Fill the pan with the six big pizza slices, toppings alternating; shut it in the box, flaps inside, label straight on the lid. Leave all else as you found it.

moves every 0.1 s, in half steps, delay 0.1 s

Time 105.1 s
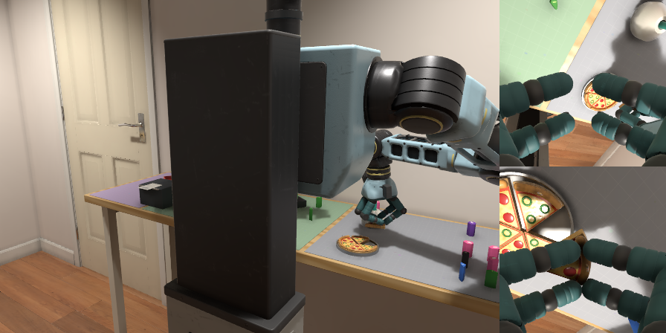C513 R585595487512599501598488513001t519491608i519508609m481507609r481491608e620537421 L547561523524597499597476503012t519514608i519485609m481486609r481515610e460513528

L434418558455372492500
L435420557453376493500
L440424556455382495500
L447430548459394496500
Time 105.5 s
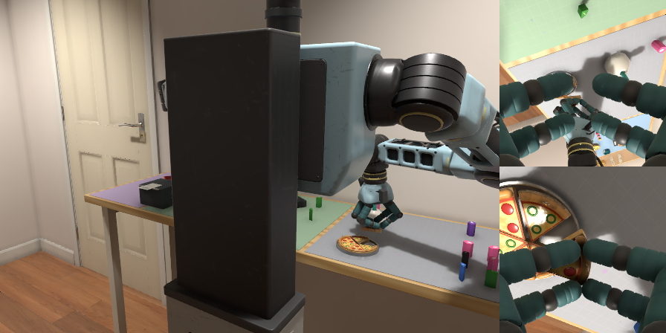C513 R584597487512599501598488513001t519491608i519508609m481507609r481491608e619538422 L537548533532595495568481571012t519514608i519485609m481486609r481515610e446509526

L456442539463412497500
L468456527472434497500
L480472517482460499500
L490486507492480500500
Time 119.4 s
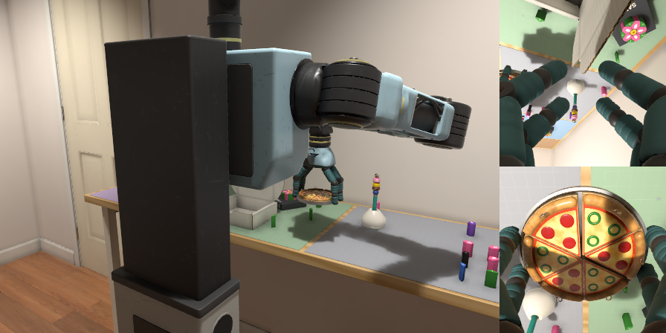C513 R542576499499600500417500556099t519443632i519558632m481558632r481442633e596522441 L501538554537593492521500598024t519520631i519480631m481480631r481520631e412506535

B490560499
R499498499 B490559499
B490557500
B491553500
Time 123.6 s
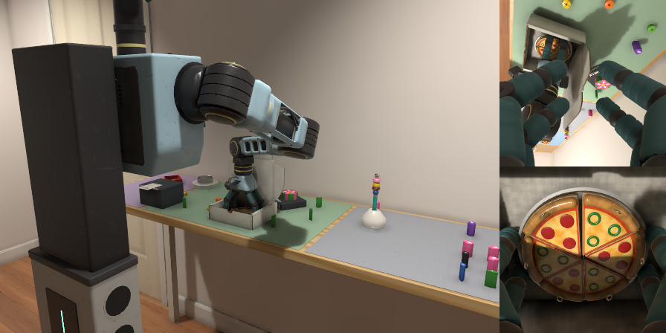C513 R494606544500600500417500556101t519442632i519559632m481559632r481441632e528534478 L453538575537593492521500598024t519520631i519480631m481480631r481520631e362506558

Rr500498501
hold
Rt500499501
Ri500501501m500501501
Ri500502500
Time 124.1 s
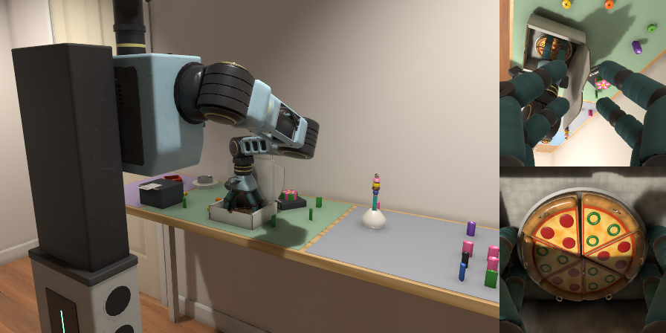C513 R494606544500600500417500555107t519439632i519561632m481562632r481439633e528534478 L453538576537593492521500598024t519520631i519480631m481480631r481520631e362506558

Rr500499500
Rm500501500
Ri500501500
Rt500498499
Rt500502500i500494501m500495501r500505501
R503500497t500506502i500488503m500489503r500511503 L500502497
R503492497t500506502i500488503e503490503 L500522497
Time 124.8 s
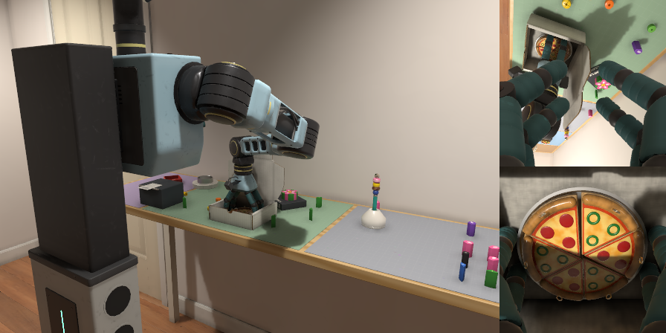C513 R494606544500600500417500556106t519439633i519561633m481561633r481439633e528534478 L453538575537593492521500598024t519520631i519480631m481480631r481520631e362506558

R501480496t500501500i500496501m500496501r500504501 L500548497
R500462497t500499499i500499500m500500499r500501500 L499576499
R500444497t500501499i500497500m500498500r500504500 L497590497
R500428497t500501500i500498500m500498500r500504500 L497586497
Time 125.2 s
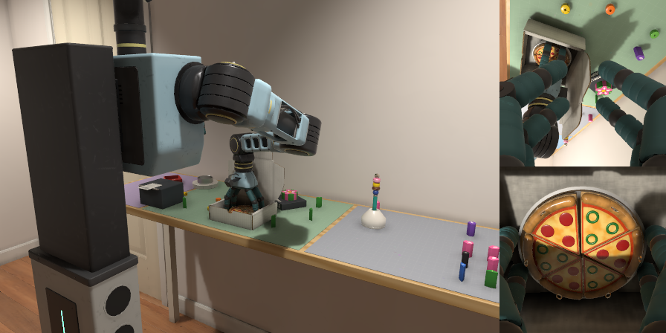C513 R494602544500600500417500555103t519440633i519558633m481559633r481441633e529532478 L453546576537593492521500598024t519520631i519480631m481480631r481520631e361508558

R500422497501500501500t500502499i500501498m500500498r500499498 L497570497
R493436493513494501500t500508499i500495498m500494498r500505498 L500544497
R483454489531488503500t500508499i500494498m500494498r500506498
R467454488557482505500t500509499i500491499m500492499r500508499
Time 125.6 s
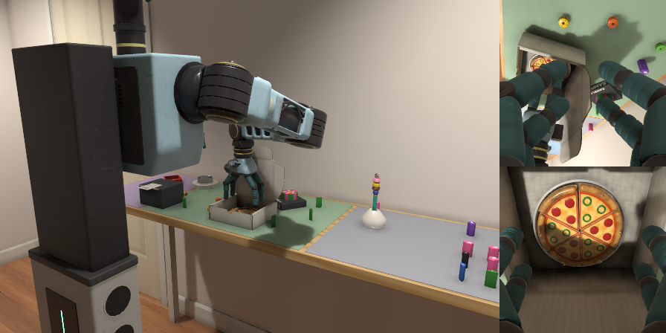C513 R493591544500600504416497554093t519446632i519555632m481555632r481445632e533528477 L453557576537593492521500598024t519520631i519480631m481480631r481520631e359511557

R452438492578478512500t500510499i500490499m500490499r500509499
R442408499593478519500t500511500i500489500m500489500r500510500
R439380508602478525500t500512500i500489500m500489500r500511500
R448358516601480529500t500512500i500488500m500488500r500511500
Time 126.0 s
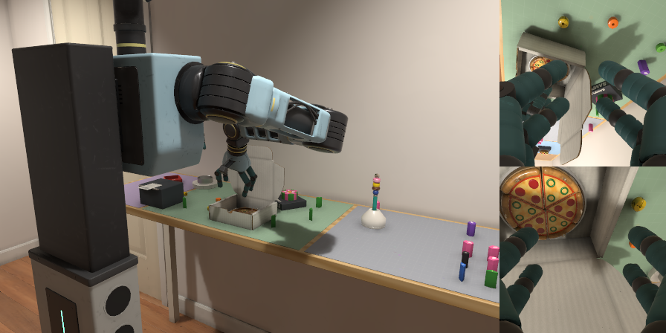C513 R486580545491588546412472538069t519458631i519543631m481544631r481456631e542528466 L453557576537593492521500598024t519520631i519480631m481480631r481520631e359511557

R459348519596480528500t500512500i500489500m500489500r500511500e535512419
R473342519591480525500t500512500i500488500m500488500r500511500e525510429
R483340517586480521500t500512500i500488500m500488500r500512500
R490338513584478515500t500505500i500489500m500488500r500512500
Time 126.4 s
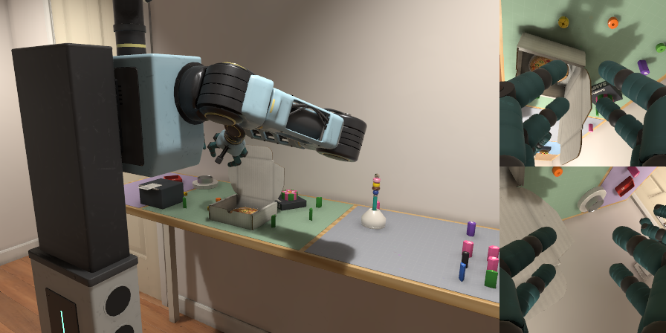C513 R479555549474551582415447506041t519473631i519530631m481531631r481468632e548530452 L453557576537593492521500598024t519520631i519480631m481480631r481520631e359511557

R496338507582474508500t500505500i500494500m500494500r500506500
R494340500583466498500t500502500i500495500m500495500r500506500
R493346496583460489500t500506499i500494498m500494498r500506498
R486368492580450475500t500501500i500498500m500498500r500503500
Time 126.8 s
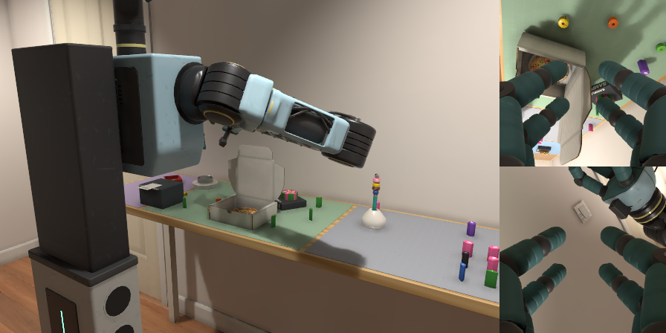C513 R477527551458509590419450468027t519479631i519522631m481522631r481477631e550532444 L453557576537593492521500598024t519520631i519480631m481480631r481520631e359511557

R480396492572442461500r500501500
R477444497558438444500
R482490507539440432500t500499500
R495540523516446421500e498354565
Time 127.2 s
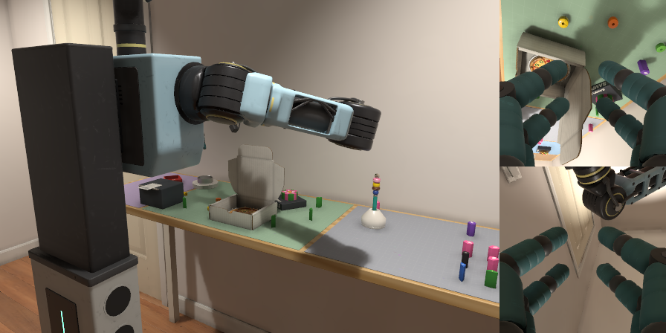C513 R472512550428492569432493427025t519480631i519520631m481521631r481479631e553518448 L453557576537593492521500598024t519520631i519480631m481480631r481520631e359511557

R512578537498454411500
R534604548478464405500
R557618553465476401500
R578616552453490400500
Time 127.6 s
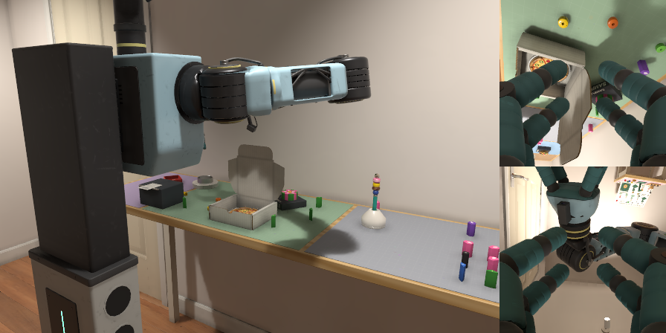C513 R474525555418528550452515414025t519480631i519520631m481521631r481479631e551500457 L453557576537593492521500598024t519520631i519480631m481480631r481520631e359511557

R594608545444502400500
R603586532437512401500
R603562518434522404500e375426584
R592532501436528411500e389460573
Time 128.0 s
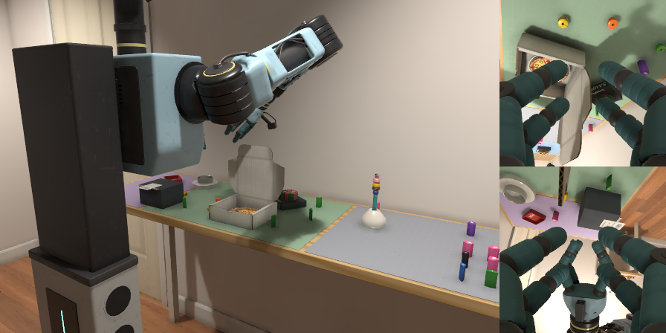C513 R489544562447579531461510409025t519480631i519520631m481521631r481479631e536479471 L453557576537593492521500598024t519520631i519480631m481480631r481520631e359511557

R575510487441532420500e406486564
R551492480453530434500e425500550
R531486477463524449500e444508537
R513488482477516469500
